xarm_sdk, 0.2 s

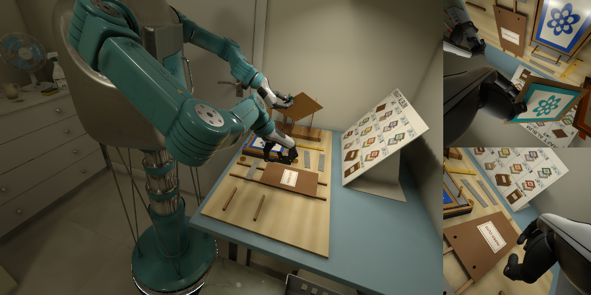R 465 -109 112, 0 0 -100, 100 0 0, 13, tips 17 27 107, 17 67 108, 6 44 74. L 516 131 241, 92 32 -23, -16 83 54, 0, tips 16 -39 123, 21 -52 125, 5 -53 124. Base. Camera 340 -722 540, -9 85 -52, 99 10 -1
right.set_servo_cartesian([464.7, -108.6, 112.4, 179.9, 0.0, 90.1])
right.set_gripper_position(115)
right.move_thumb(17.4, 27.1, 106.6)
right.move_index(17.3, 66.6, 107.5)
right.move_middle(6.3, 43.6, 74.0)
left.set_servo_cartesian([515.7, 131.4, 241.4, 113.6, 54.1, 129.0])
left.set_gripper_position(0)
left.move_thumb(15.8, -39.2, 123.4)
left.move_index(21.3, -51.6, 125.3)
left.move_middle(4.6, -52.6, 124.3)
base.move(0.0, 0.0, 0.0)

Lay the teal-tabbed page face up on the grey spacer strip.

right.set_servo_cartesian([464.6, -108.5, 112.2, 179.9, 0.0, 90.1])
right.move_thumb(17.3, 27.1, 106.6)
right.move_index(17.0, 66.4, 107.4)
right.move_middle(6.3, 43.7, 74.2)
left.set_servo_cartesian([491.8, 137.2, 222.9, 101.7, 45.3, 106.8])
left.move_thumb(20.6, -75.4, 102.2)
left.move_index(18.5, -25.5, 110.2)
left.move_middle(4.9, -40.8, 117.7)
base.move(0.0, 0.2, 0.0)
